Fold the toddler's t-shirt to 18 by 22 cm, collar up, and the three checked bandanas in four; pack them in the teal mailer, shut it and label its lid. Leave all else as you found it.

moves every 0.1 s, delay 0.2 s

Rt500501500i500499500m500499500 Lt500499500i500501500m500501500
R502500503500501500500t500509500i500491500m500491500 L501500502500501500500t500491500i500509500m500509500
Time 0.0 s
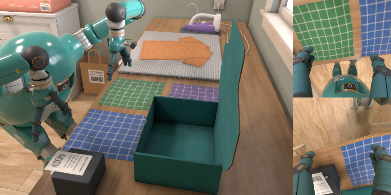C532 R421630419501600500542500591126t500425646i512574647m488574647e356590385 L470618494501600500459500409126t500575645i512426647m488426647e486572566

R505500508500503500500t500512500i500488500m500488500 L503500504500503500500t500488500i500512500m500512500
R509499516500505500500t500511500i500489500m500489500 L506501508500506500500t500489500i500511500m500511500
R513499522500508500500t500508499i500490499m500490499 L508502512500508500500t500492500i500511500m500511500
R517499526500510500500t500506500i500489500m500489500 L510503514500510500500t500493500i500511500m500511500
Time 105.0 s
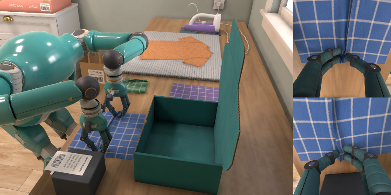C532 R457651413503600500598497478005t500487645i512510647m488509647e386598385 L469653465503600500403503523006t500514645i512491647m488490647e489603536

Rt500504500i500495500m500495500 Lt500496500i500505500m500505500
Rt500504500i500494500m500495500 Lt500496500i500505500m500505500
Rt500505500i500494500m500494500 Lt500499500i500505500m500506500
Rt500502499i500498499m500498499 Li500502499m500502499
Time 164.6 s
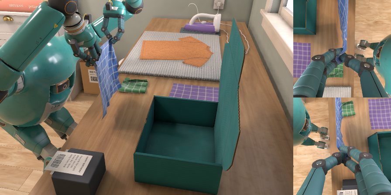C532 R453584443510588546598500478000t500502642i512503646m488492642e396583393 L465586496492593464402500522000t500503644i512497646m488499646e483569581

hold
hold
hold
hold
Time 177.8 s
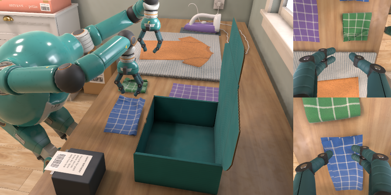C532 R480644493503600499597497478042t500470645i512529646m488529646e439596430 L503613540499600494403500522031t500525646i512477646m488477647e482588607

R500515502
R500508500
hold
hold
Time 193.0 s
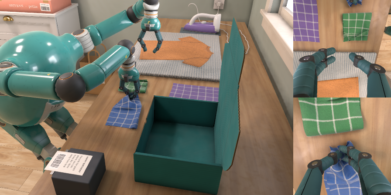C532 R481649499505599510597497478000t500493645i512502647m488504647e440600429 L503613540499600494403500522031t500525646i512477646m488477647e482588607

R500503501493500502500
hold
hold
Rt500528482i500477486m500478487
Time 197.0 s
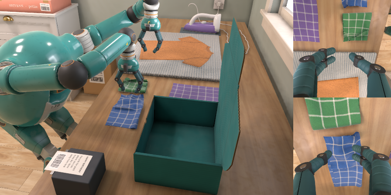C532 R480640496503600499597497478046t500468646i512531647m488531646e440593433 L503613540499600494403500522031t500525646i512477646m488477647e482588607

R494498501500489500500m500495500 L503503498501490500500i500498500
R492497502499487499500t500504499i500497499m500497499e498496498 L503504497501486500500
R491496502499485499500t500501500i500499500m500498500e498495498 L503505494501484500500
R491496502499483500500m500499500e498498497 L502505493501483500500
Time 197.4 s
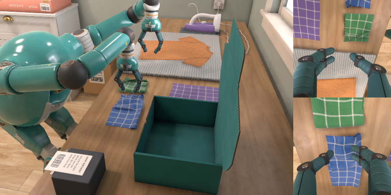C532 R478639497503600499599497490037t500473646i512526647m488527647e440592433 L504614539499600496401500511034t500526646i512475647m488475647e483588606

R491497502500482500500e499501497 L502506492501483500500
R492498503500482500500e499500498 L502507492501483500500
R492497503499483500500 L501507491501482500500
R493498502499483500500 L500507490501482501500
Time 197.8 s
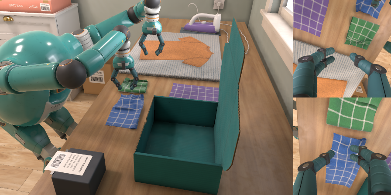C532 R474638498504600499599496515035t500474646i512526647m488526647e439592432 L505616536500600497401500485035t500526646i512475647m488475647e484588603

R494498502499482500500 L499507489501483501500
R496499502499483500500 L499508489501483500500
R496499502499483500500 L499508489501483500500
R497500501499483500500 L498509489501483501500
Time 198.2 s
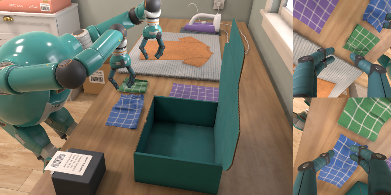C532 R472637499504600499591497541035t500474646i512526647m488526647e439592432 L505619532500600499408499460035t500526646i512475647m488475647e486589600

R498500501499482500500 L497509487501482501500
R499500502499482500500 L496508485500482501500
R499500502499483500500 L496508483500483501500e504499489
R499501503498483501500 L495509481500483502500e504498487
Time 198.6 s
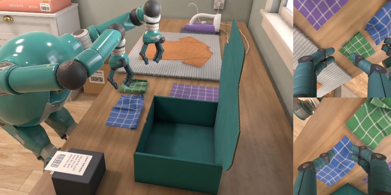C532 R471637499505600498577498563035t500474646i512526647m488526647e440593432 L504623527499600500422499437035t500526646i512475647m488475647e488589595

R499501503498483501500 L494509478499482502500e505500485
R499502502498483501500 L493510478499482502500e505501485
R499502501499483500500 L493511478500483502500
R499502502499483501500 L493512477500483501500
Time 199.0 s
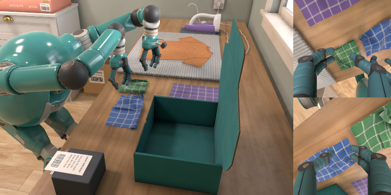C532 R470637501504600497559500581035t500474646i512526647m488526647e441594434 L501627518497600499442497419035t500527646i512475647m488475647e490589589

R500502502498483501500 L492514477500483501500
R500503502498483501500 L492515478500483502500
R500504502499485500500 L492516479500485502500
R500505501499489500500 L492519479499488501500
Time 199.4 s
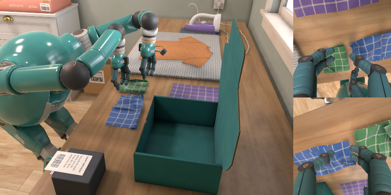C532 R470638501504600495536503593035t500474646i512526647m488526647e441595436 L498633508495600498464496407035t500527646i512475647m488475647e492590581

R500510501499494500500 L491523481
R500515501e501505500 L491525484500498500500
R501514500 L493521488
R501510500 L494516492
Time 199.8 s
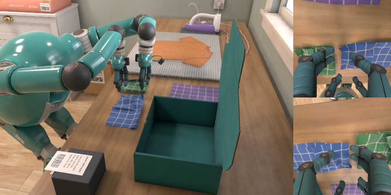C532 R470641502504600494522505597035t500474646i512526647m488526647e442597436 L494642500494600497478496403035t500527646i512475647m488475647e494594575

L497509496
R500502500
R500500500
hold
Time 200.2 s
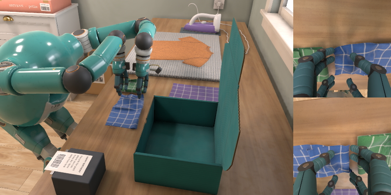C532 R470645502504600494522505597035t500474646i512526647m488526647e442599436 L492648496494600497478496403035t500527646i512475647m488475647e495596573

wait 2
R500502500 L500502500
R501504500 L500504500
R501507499 L500507501
R501509499501500499500 L499509501
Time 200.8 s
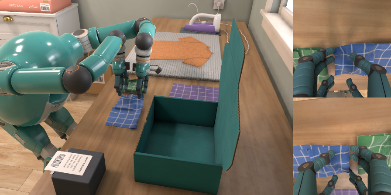C532 R470646502504600494523505597035t500474646i512526647m488526647e442599436 L492648497494600497478496403035t500527646i512475647m488475647e495596573

R501510499 L500509501
R502509499500500499500 L500508500
R502507499 L500507500e500499501
R501505500 L499506500
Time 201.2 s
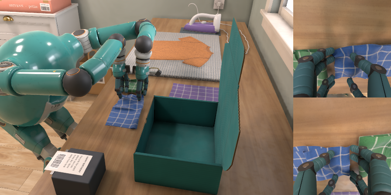C532 R471649501505600495523504597035t500474646i512526647m488526647e442602434 L492652497494600497478496403035t500527646i512475647m488475647e495598574

R500503500
hold
Li500499501
hold
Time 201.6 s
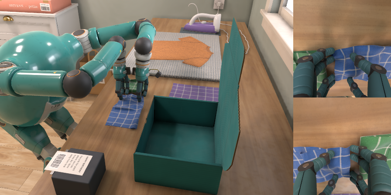C532 R471651502506600495523503597035t500474646i512525646m488526647e442602434 L492653497495600497478496402034t500527646i512475646m488475647e495597574

Rt500505500i500497501m500496500 Lt500495500i500502501m500504500
R500502498t500506500i500496501m500495500 L500503499t500494500i500503501m500505500
R500502497t500506500m500495500 L499503497t500494500m500505500
R499503496t500506500i500494500m500495500 L499503496t500494500i500504501m500505500
R499503495t500506500i500494500m500495500 L499504496t500494500m500505500
Rt500506500i500494500m500495500 L499504496t500494500i500505500m500505500
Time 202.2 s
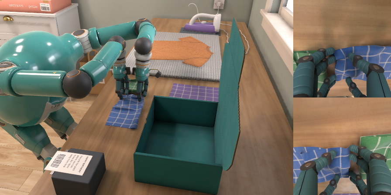C532 R471651501506600495523503597026t500480646i512524647m488521647e442602434 L492653497495600497478496402026t500521646i512475646m488479647e495597573

R500503496t500506500i500494500m500495500 L499504496t500494500m500505500
R500502496t500506500i500494500m500495500 L499504496t500494500i500505500m500505500
R499502496t500506500i500494500m500495500 L499503496t500494500m500505500
R499502496t500506500i500495500m500495500 L499503496t500494500m500505500
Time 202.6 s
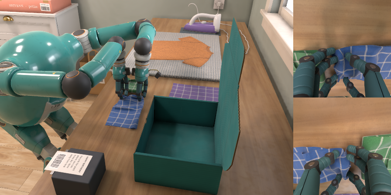C532 R471651500506600495523503597013t500487646i512518647m488516647e442602433 L492653495495600497478496402015t500513646i512477646m488485647e495597572

R499502496t500506500i500495500m500495500 L499503497t500494500i500504501m500506500
R500502496t500506500i500495500m500495500 L499503497t500494500m500506500
R500502496t500506500i500495500m500494500 L499503496t500494499i500504500m500506499
R500502496t500505499i500495500m500494499 L499504496t500495499i500505500m500507499
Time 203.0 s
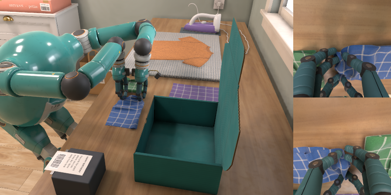C532 R470651499506600495523504597001t500494646i512513647m488510647e441603431 L491653494495600497478496402005t500507646i512480647m488490647e495597571

R499502496t500502499i500494500m500492499 L499504497i500505500m500507499
Ri500493499m500497498 L500503498t500498499i500505500m500502499
R500503498i500492499 Li500505500
Ri500492499 L500504499i500506500
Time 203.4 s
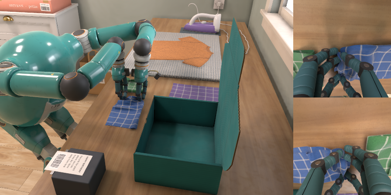C532 R470650498506600495523503597000t500493647i512512648m488509648e441602431 L491652493495600497478496402000t500505647i512484647m488492648e495597570

Ri500493499
Ri500494500m500499500 Li500506500
Rt500509496i500495498m500495498 Li500506499
Rt500520489i500487493m500486494 Li500506499
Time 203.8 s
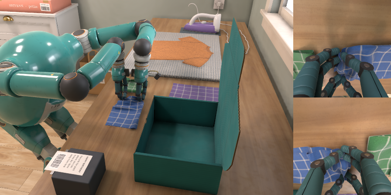C532 R470651497506600495523504597000t500494647i512505647m488508647e441603430 L491652493495600497478496402000t500505646i512487647m488491647e495597570

Rt500530480i500479487m500477488 Li500506499
Rt500530479i500478487m500476487
R500499500i500479487 L500501499i500506499
R500495500 L500498499
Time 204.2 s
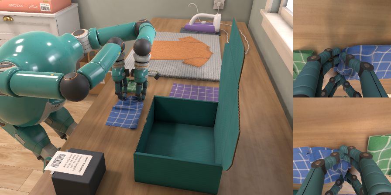C532 R470651497505600495523504597000t500499645i512502645m488507646e441603430 L491652493495600497478496402000t500505646i512489647m488491647e495597570

R500489498 L501493498i500507499
R500485497 L501487497i500507499
R499484495 L500484495i500507499
R499485494e496488496 L500485493i500507499
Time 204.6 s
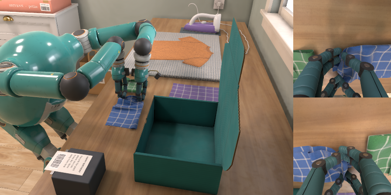C532 R470648497506600495523504597000t500500644i512500645m488506646e440601430 L491650492494600497478496402000t500505646i512492647m488491647e495596569

R499487493 L500487493t500490495i500508496m500507497
R499491494 L500491494t500479488i500516491m500516493
R499495496 L500495496t500469480i500524486m500523488
Lt500469478i500525485m500524487
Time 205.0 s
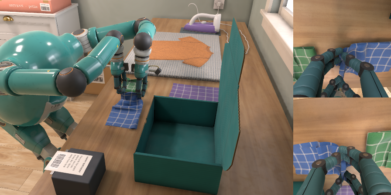C532 R470642494506600495522504597000t500500644i512500645m488506646e439597428 L491644490494600497478496403000t500505646i512494648m488493647e494594566

hold
Lt500470479
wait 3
L501500500
hold
hold
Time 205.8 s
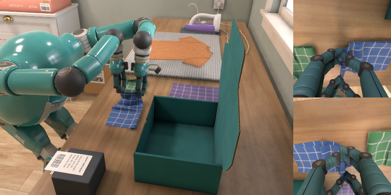C532 R469641493505600495523504597000t500500644i512500645m488506646e439597428 L491643489494600497478496403000t500504645i512494647m488493646e494593565

hold
R500496499 L500496500
R500491499500500499500 L500491499500500499500
R500487497e495485498 L500486496500500498500e499497499
R499484494499500499500e492480496 L500484494500500498500e498492493
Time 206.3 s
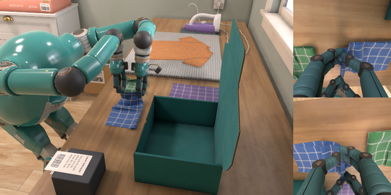C532 R469640493506600495523504597000t500500644i512500645m488506646e438596428 L492642489494600497478496403000t500504645i512494647m488493646e494593565

R499483491499500498500e492482494 L500484491500500498500e496488491
R498485489e492488492 L499484489500500497500
R498487486500500498500 L498486486499500497500
R498489484500500498500 L498490484499500498500
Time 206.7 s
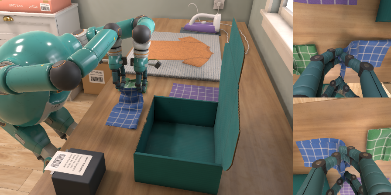C532 R469633490508599494523504597000t500500644i512500645m488506646e435588425 L492636486498600497478496403000t500504645i512494647m488493646e493588561

R498492486 L498493486
R498495490499500499500 L499495490500500499500
R499498495 L500498495
hold
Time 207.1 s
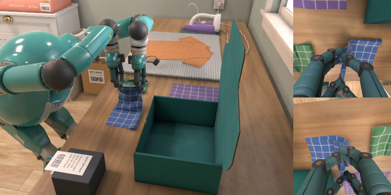C532 R468629484510599494523504597000t500500644i512500645m488506646e432587421 L491631480500600496478496403000t500504645i512494647m488493646e491587556

L500500500
hold
hold
hold
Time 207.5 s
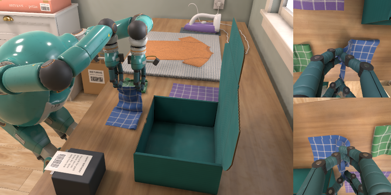C532 R468628484511599493523504597000t500500644i512500645m488506646e432587421 L491631479501600496478496403000t500504645i512494647m488493646e491587555

hold
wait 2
R499501497501499499500 L499501497500500499500
R499503493502499498500 L499503493500500497500
R498505488502500496500 L498505488501500496500
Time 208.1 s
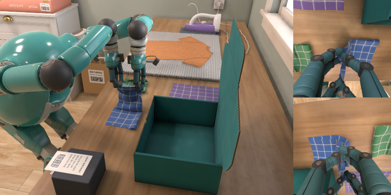C532 R468628484511599493523504597000t500500644i512500645m488506646e431587420 L491631479501600496478496403000t500504645i512494647m488493646e491587555

R497507485503500495500 L498507485501500495500
R496509483504499495500 L498509483501499495500
R496510483503499496500 L497510483501499495500
R497512484503499496500 L497512484500500496500
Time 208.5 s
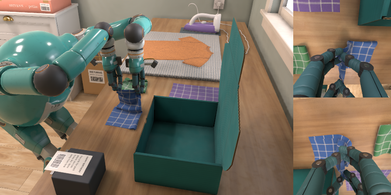C532 R467631478517599497522499598000t500500644i512500645m488506646e426590412 L490633474507600497478499403000t500504645i512494647m488493646e490587549

R497513485503499496500 L497513485500500496500
R496514486503500497500 L497515486500500497500
R496515486503500497500 L497515486500500497500
R497515486502499497500 L497515486
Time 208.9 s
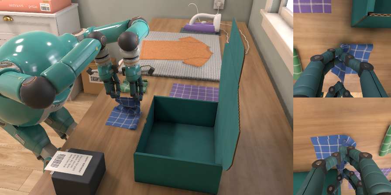C532 R466636471523597502520493598000t500500644i512500645m488506646e420595403 L489639467514599498478501402000t500504645i512495647m488493646e488588542

R497514486502499498500 L497514486501500498500
R497514487502500498500 L498514487
R497513488502500499500e485506488 L498513488
R498510491501499499500e489504492 L498510491500499499500
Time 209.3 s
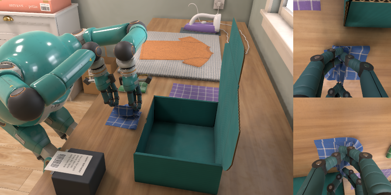C532 R465643465526596506519489598000t500500644i512500645m488506646e413600397 L488645461517599499478502403000t500504645i512495647m488493646e487591535

R499506494e493502495 L499507494
R500503497 L499503497500500499500
R500501499
hold
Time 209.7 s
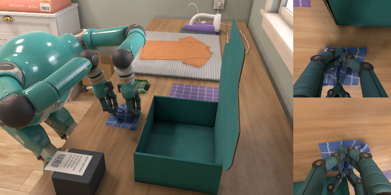C532 R464646462528596507518487597000t500500644i512500645m488506646e409601394 L487649457518598499479503402000t500504645i512495647m488493646e486593532

hold
R500500500
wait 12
R500500499t500524482i500482489m500478488 L500501499t500471481i500523487m500523488
R499501497t500512491i500493495m500489494 L500501497t500484489i500512492m500512493
R499501495t500490499i500510500m500505499 L499501495t500505497i500495498m500496498
R499500494t500480502i500518502m500514501 L499501494t500518500i500485500m500487500
